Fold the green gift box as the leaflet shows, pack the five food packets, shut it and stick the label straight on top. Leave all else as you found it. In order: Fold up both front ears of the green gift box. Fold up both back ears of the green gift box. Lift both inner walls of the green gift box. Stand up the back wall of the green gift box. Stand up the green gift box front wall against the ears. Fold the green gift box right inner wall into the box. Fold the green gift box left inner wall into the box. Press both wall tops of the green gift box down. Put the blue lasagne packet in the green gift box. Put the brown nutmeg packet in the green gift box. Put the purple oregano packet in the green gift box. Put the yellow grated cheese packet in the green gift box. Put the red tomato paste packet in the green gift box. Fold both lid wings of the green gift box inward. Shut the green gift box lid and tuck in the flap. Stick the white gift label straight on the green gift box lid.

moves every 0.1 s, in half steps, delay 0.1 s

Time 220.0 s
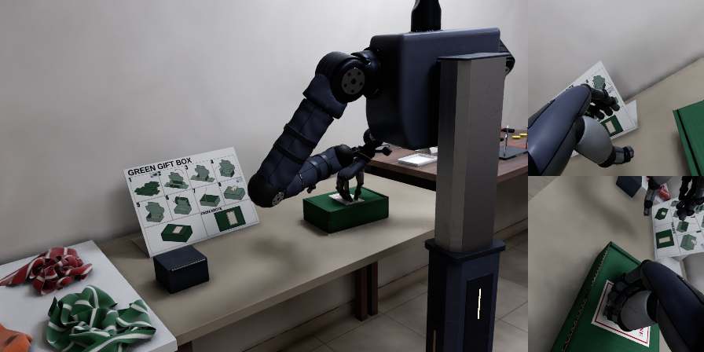C516 R571638646504600501408504462010t515534624i521559625m504559625r487560621l472562609e669577646 L527617627469588538560548436059t515490624i521416625m504416626r488416621l473413610e500591535

R521446511498508500500t500480500i500520500m500516500r500515500l500515500
R544452520496516501500t500480500i500519500m500518500r500519500l500517500
R567464531496524501500m500513500r500515500l501512500e574468498
R581474538494528501500
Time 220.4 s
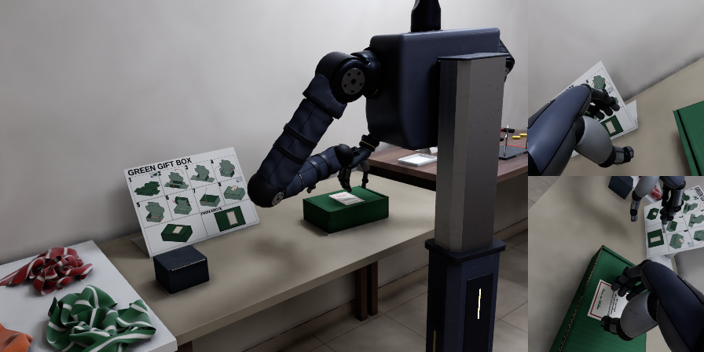C516 R577629648503600500405503468048t515516624i521579625m504577625r487577622l472578610e675573647 L527617627470588538560548436059t515490624i521416625m504416626r488416621l472413610e499591535

R586478541494530501500l500504500
R588480540494530501500
R586480539494530501500
R579482536494528501500
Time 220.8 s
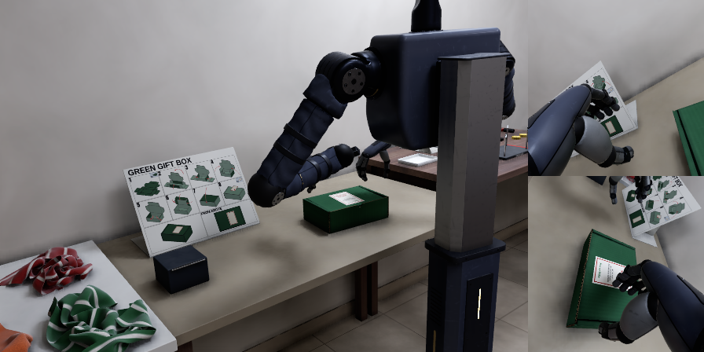C516 R595624657501600496400501490060t515509624i521584625m504584625r487585621l473586609e694566643 L527617627469588538560548436059t515490624i521416625m504416626r488416621l473413610e499591535

R572484534496526501500
R558488527496520499500
R542490521496516499500
R523496511
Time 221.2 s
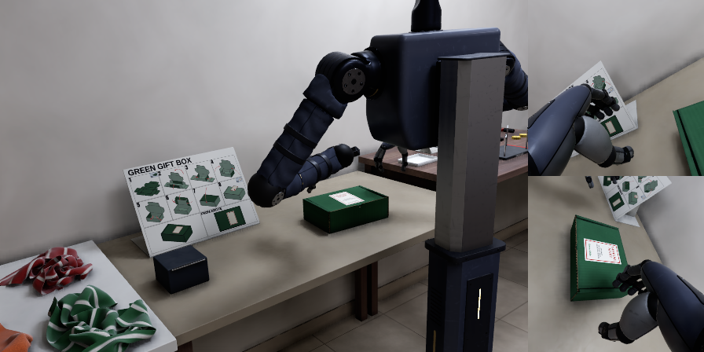C516 R611620664499600492400500510060t515509624i521584625m504584625r487585621l473587609e707558637 L527617627469587538560548436059t515490624i521416625m504416626r488416621l473413610e499591535

R507498504500502500500
hold
hold
hold
